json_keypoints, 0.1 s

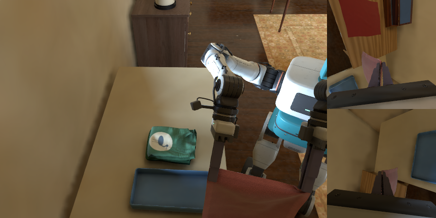R 652 -229 1108, 63 16 -76, -69 -34 -64, 3. L 563 -1 1119, 64 13 -76, 68 37 64, 8. Base. Camera 1040 -121 1790, -58 -39 -72, -52 85 -5
{"right": {"points": [576.2, -248.0, 1198.7, 659.9, -225.4, 1114.9, 644.1, -233.1, 1100.1]}, "left": {"points": [486.1, -16.2, 1210.2, 572.4, 4.5, 1128.2, 553.5, -5.6, 1110.5]}, "base": [0.0, 0.0, 0.000]}

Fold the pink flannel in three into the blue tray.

{"right": {"points": [575.5, -250.1, 1198.5, 658.5, -227.6, 1114.2, 644.2, -234.7, 1100.8]}, "left": {"points": [485.4, -18.4, 1210.1, 571.0, 2.3, 1127.6, 553.5, -7.2, 1111.1]}, "base": [1.1, 0.0, 0.002]}
